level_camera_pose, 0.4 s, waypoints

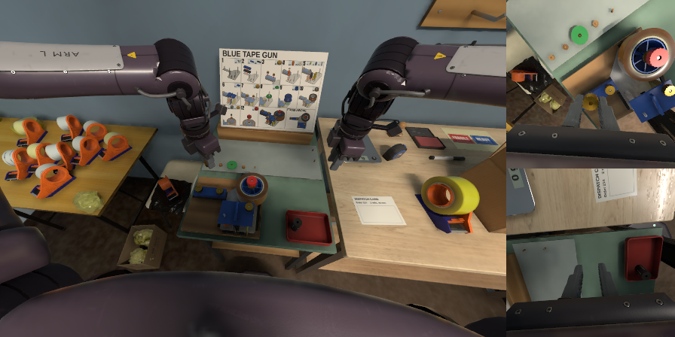R 248 405 330, 1 100 0, -10 0 -100, 25. L -142 410 338, 0 100 0, 70 0 -71, 24. Base. Head 6 53. Camera 1438, 0 80 60, 100 0 0
R562601333501600500490500400025 L464602334500600500570500429024 B500500500 E500500

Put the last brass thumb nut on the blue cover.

L474603312500600500600500492014 E501500
